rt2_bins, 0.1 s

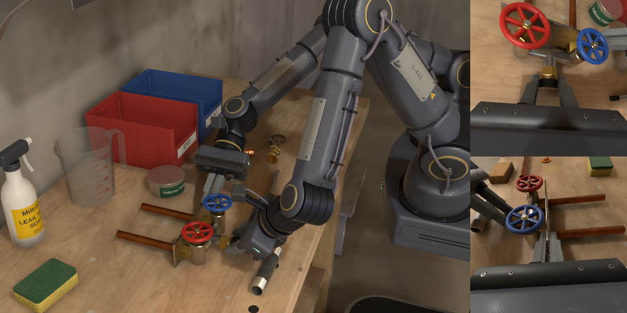R 506 352 45, 0 87 -50, 100 0 0, 4. L 413 434 30, 64 -24 -73, -1 -95 30, 31. Camera 127 1206 706, 30 -81 -51, -94 -35 0

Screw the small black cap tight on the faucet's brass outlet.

0 128 128 128 128 128 128 255 128 126 128 154 128 128 206
